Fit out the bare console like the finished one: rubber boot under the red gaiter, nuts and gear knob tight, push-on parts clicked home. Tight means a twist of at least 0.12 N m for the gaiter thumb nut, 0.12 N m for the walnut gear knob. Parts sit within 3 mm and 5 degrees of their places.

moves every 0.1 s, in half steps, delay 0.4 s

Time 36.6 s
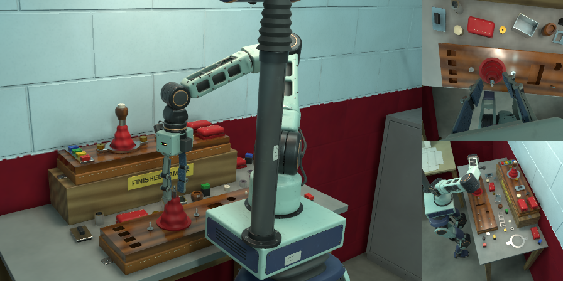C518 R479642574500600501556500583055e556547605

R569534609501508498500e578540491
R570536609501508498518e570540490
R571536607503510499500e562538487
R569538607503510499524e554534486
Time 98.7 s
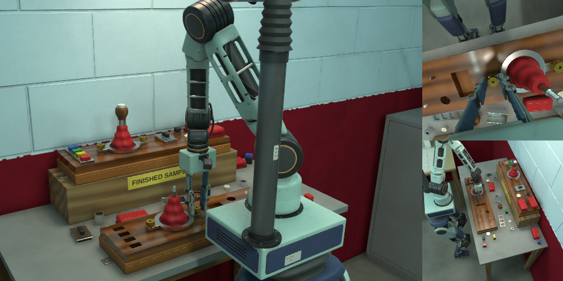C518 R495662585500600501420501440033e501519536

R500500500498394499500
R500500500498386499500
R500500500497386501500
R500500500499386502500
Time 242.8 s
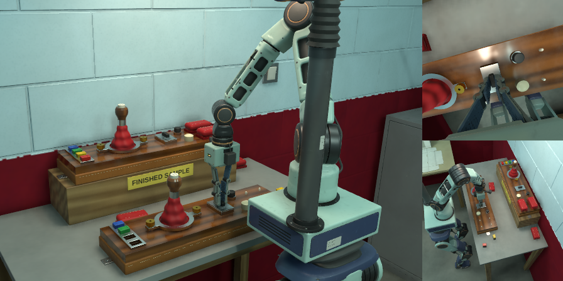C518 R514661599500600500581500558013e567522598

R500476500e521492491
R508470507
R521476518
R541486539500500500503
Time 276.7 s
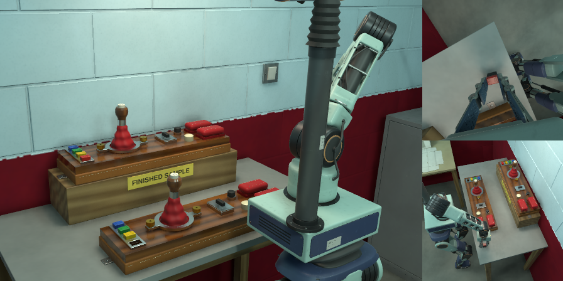C518 R593671637500600500541500409029e617531591

R500476500503500499500e532518476
R498454499e505486470
R490426492500498500500e487462455
R483404487497496501500e478450443
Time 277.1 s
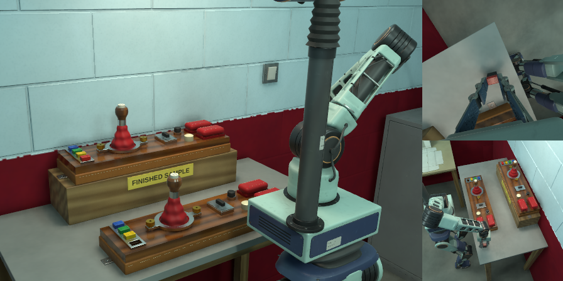C518 R593671637500600500541499409029e630540588

R467394475498492499500e474448439
R447398463500488500500e471452440
R428414448497482501500e472460449
R416434439497476501500e477474464
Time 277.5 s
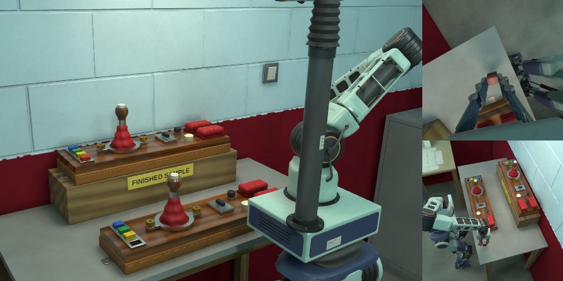C518 R592661636501600501541500409029e633538580

R407454434497472501500e481484482
R400470429497468501500e485490501
R395484427497462501500
R395492427497458503500
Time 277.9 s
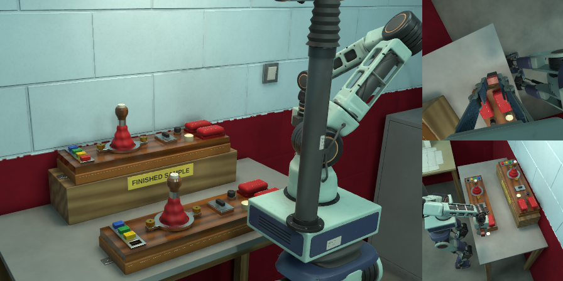C518 R581640629501600501549500413029e627527567

R395494425497456503500
R394494424497456503500e461492554
R394494424497454503500e449492562
R394494424497452503500e430486557
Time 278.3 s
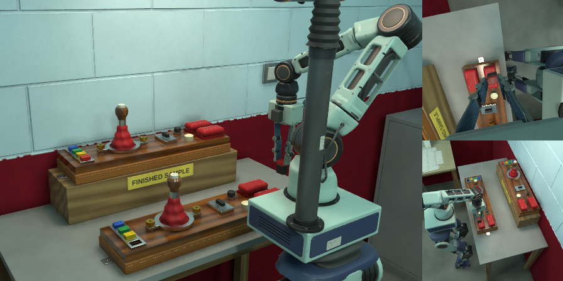C518 R560632614502600501569499427029e622523566

R394496424497452503500e414480543
R394496424497452503500e400478527
R394494424497452501500e394478514
R395494425497454501500e393478501
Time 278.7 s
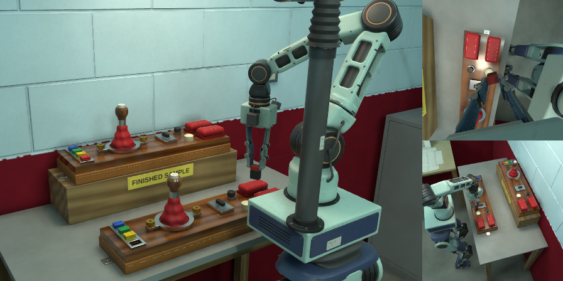C518 R538631598502600501589499454029e611520576

R405494433497458503500
R415496441499462504500
R423496444499466502500
R426498447497470501500
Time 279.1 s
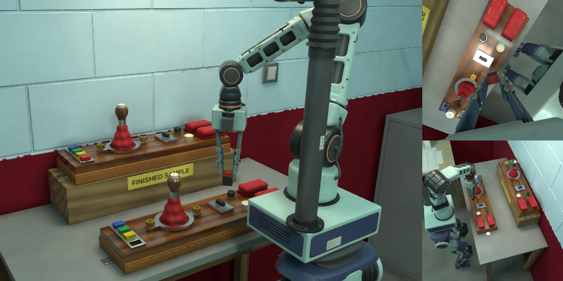C518 R515630583502600501599498488029e590515581

R429498450497472501500
R427498450499472502500
R419502442499472502500e415530535
R410510437499470502500e401542538
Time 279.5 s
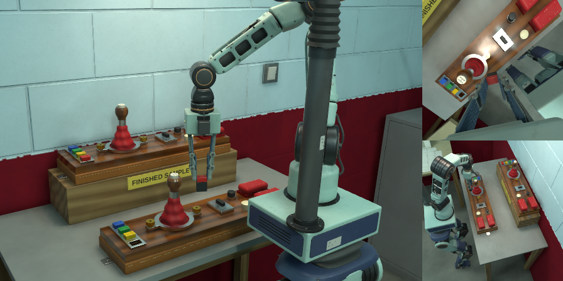C518 R496629569502600501599498517029e569512578

R407524436499472502500e388552525
R409538434499474502500e388558510
R420560440499478504500e394560499
R438578454499486504500e410558495
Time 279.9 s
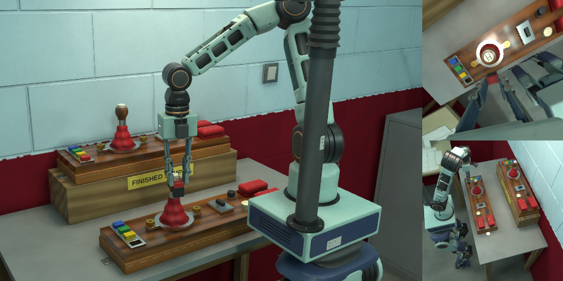C518 R480628558502600500593498538029e552516583

R464578472499492504500
R483566487
R495544496
R498524499
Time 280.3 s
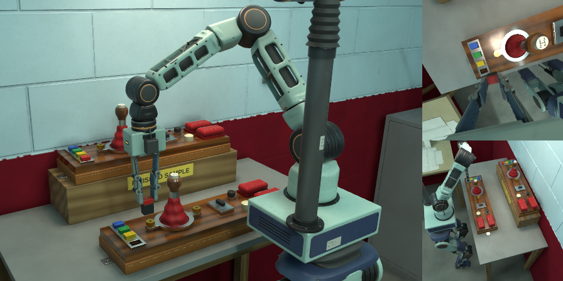C518 R460637544502600500583498555029e526529586

R500508500
R502502501
hold
hold
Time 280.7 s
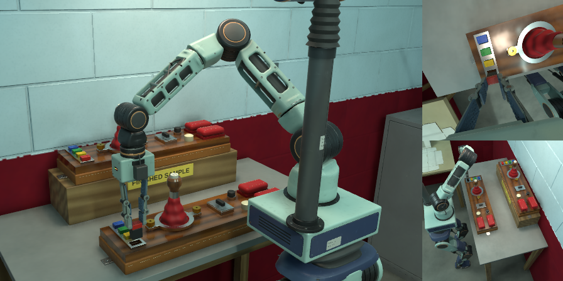C518 R455651541501600500581499558029e516537585

hold
R497502501
R497508503502498501500
R497514503
R499516502
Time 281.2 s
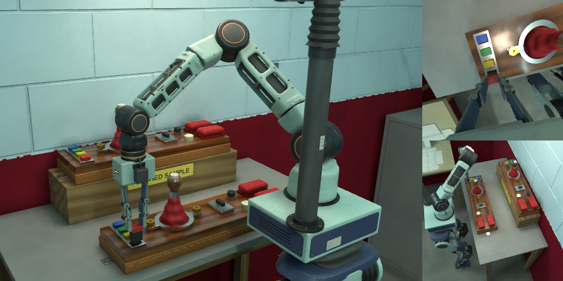C518 R455653541500600500581500558029e516538585

R500510500
hold
hold
R500518500
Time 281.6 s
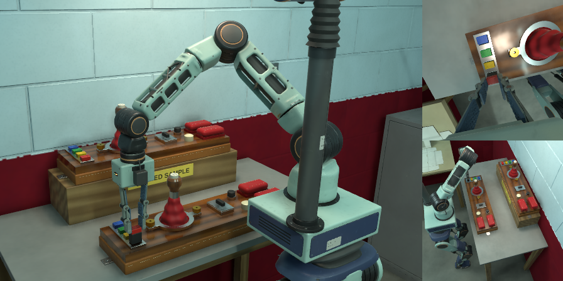C518 R455655541500600501581499559029e515538585

R500534500e485518505
R500538500e483520505
R502536501e485516501
R500528500
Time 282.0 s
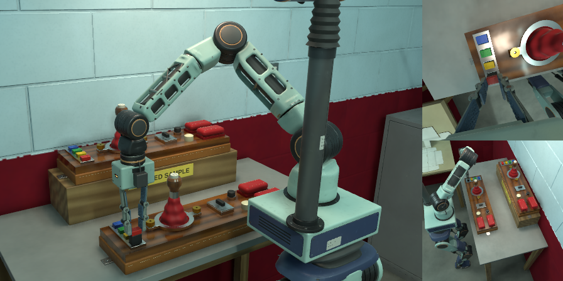C518 R455656541500600501581500559029e514539585

R500524500
hold
hold
hold
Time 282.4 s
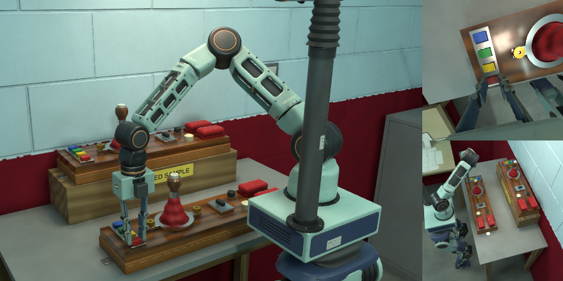C518 R455663541500600501581500559029e511543585

R499510502
R499500502500500500510
R499496502500500500509
hold
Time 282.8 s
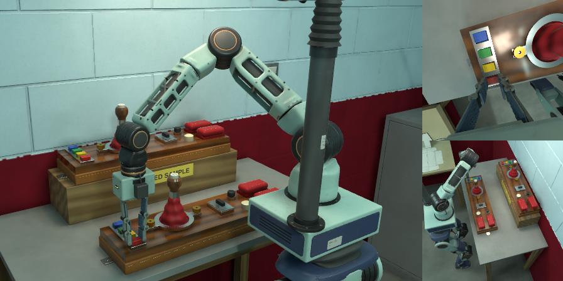C518 R455663541500600501581500559029e510543585

R500498500
R501496498
R501480498
R501460498500500500506
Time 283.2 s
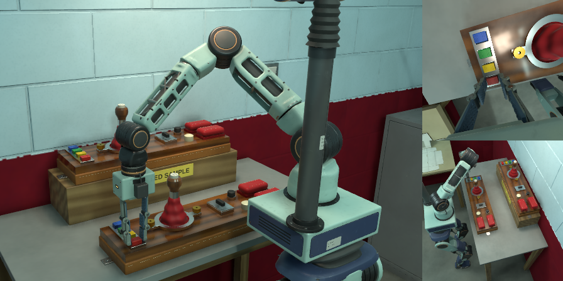C518 R455663541500600501581500559038e511542585

R501438492e525476501
R502426488500500500524
R502428488
R503436486501500498532
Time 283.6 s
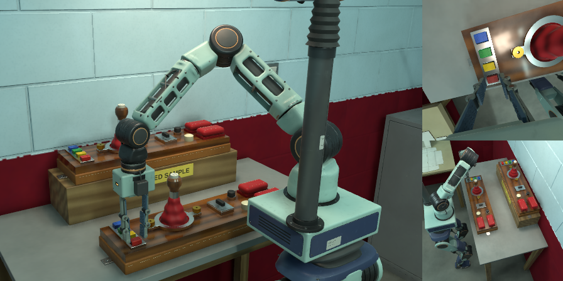C518 R455660541500600501581500559038e512541584

R503442486
R502444488498500499523
R500444487e518484498
R502446490500500500513e515486495
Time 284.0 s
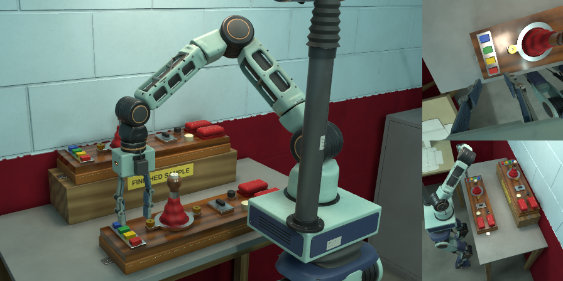C518 R455644539499600501581500559068e518535583

R500442487e514484490
R503442486e515484488
R502460488
R501482492
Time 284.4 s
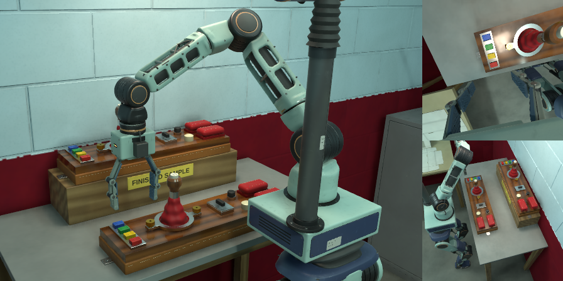C518 R456632536499600500581500559100e523530582

hold
hold
hold
R500500500
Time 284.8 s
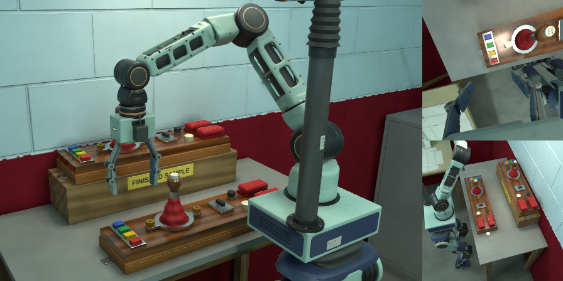C518 R456622533499600500581500559100e526527580

hold
hold
hold
hold
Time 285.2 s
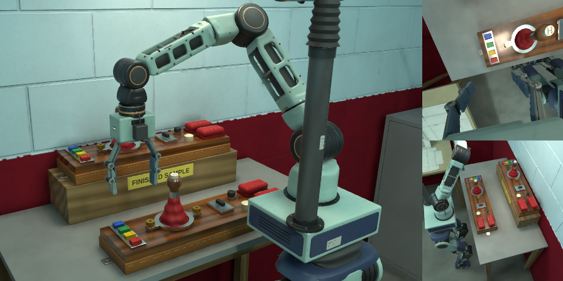C518 R456621533499600500581500559100e526526579

hold
hold
hold
hold
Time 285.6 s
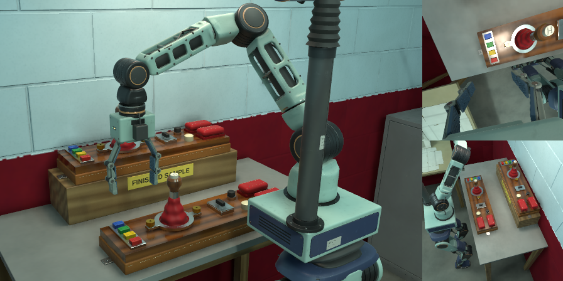C518 R456621533499600500581500559100e526526579

done
